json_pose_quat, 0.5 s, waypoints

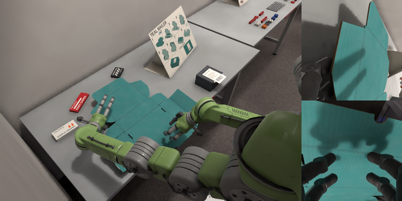R 450 -21 50, 51 18 -84, -25 97 6, 46, tips 18 -31 147, 18 31 147, -18 31 147, -18 -32 147. L 763 133 51, 54 -69 -48, 2 -56 83, 94, tips 19 103 129, 18 -8 146, -18 -8 147, -18 104 128. Base. Camera 103 462 893, 48 -48 -73, -73 -68 -2
{"right": {"position": [0.450, -0.021, 0.050], "rotation": [0.274, -0.111, 0.953, 0.065], "gripper": 0.046, "thumb": [0.018, -0.031, 0.147], "index": [0.018, 0.031, 0.147], "middle": [-0.018, 0.031, 0.147], "ring": [-0.018, -0.032, 0.147]}, "left": {"position": [0.763, 0.133, 0.051], "rotation": [0.447, 0.849, 0.140, 0.243], "gripper": 0.094, "thumb": [0.019, 0.103, 0.129], "index": [0.018, -0.008, 0.146], "middle": [-0.018, -0.008, 0.147], "ring": [-0.018, 0.104, 0.128]}, "base": [0.000, 0.000, 0.000]}

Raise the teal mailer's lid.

{"right": {"position": [0.494, -0.007, 0.042], "rotation": [0.468, -0.184, 0.858, 0.105], "thumb": [0.018, -0.031, 0.146], "index": [0.018, 0.031, 0.146], "ring": [-0.018, -0.031, 0.146]}, "left": {"rotation": [0.447, 0.849, 0.143, 0.243], "index": [0.018, -0.008, 0.148]}}
